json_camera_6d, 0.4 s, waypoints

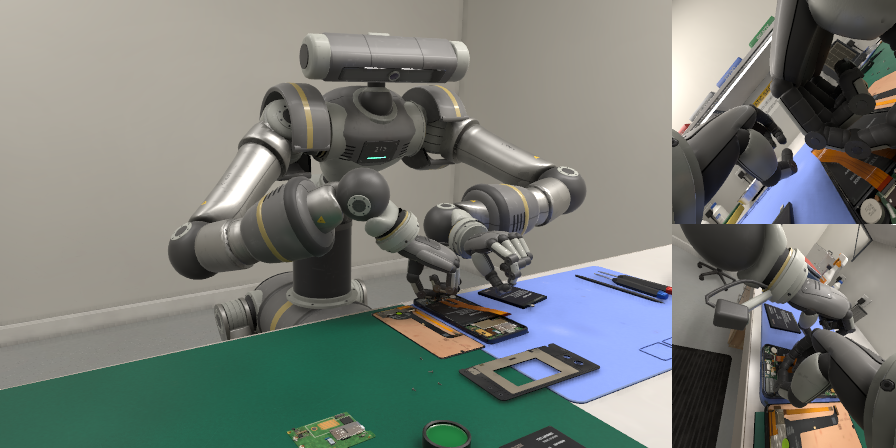R 149 113 782, 9 95 31, 100 -9 -2, 0, tips 14 34 90, 16 44 92, 5 36 61, -8 34 54, -18 33 49. L 248 91 731, 35 80 -49, -11 56 82, 2, tips 15 -29 91, 15 -50 91, 5 -37 63, -8 -33 55, -18 -33 50. Camera 298, 0 -97 -23
{"right": {"position": [0.149, 0.113, 0.782], "rotation": [-0.011, -0.313, 0.950, 0.996, -0.089, -0.018], "gripper": 0.000, "thumb": [0.014, 0.034, 0.090], "index": [0.016, 0.044, 0.092], "middle": [0.005, 0.036, 0.061], "ring": [-0.008, 0.034, 0.054], "little": [-0.018, 0.033, 0.049]}, "left": {"position": [0.248, 0.091, 0.731], "rotation": [-0.930, 0.235, -0.283, -0.110, 0.556, 0.824], "gripper": 0.002, "thumb": [0.015, -0.029, 0.091], "index": [0.015, -0.050, 0.091], "middle": [0.005, -0.037, 0.063], "ring": [-0.008, -0.033, 0.055], "little": [-0.018, -0.033, 0.050]}}

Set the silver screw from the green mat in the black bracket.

{"right": {"position": [0.149, 0.117, 0.784], "rotation": [-0.011, -0.313, 0.950, 0.996, -0.089, -0.018], "gripper": 0.000, "thumb": [0.014, 0.035, 0.090], "index": [0.016, 0.044, 0.091], "middle": [0.005, 0.036, 0.061], "ring": [-0.009, 0.034, 0.055], "little": [-0.018, 0.033, 0.050]}, "left": {"position": [0.248, 0.091, 0.731], "rotation": [-0.930, 0.235, -0.283, -0.111, 0.556, 0.824], "gripper": 0.002, "thumb": [0.015, -0.028, 0.091], "index": [0.015, -0.050, 0.091], "middle": [0.005, -0.037, 0.063], "ring": [-0.009, -0.033, 0.055], "little": [-0.018, -0.033, 0.049]}}
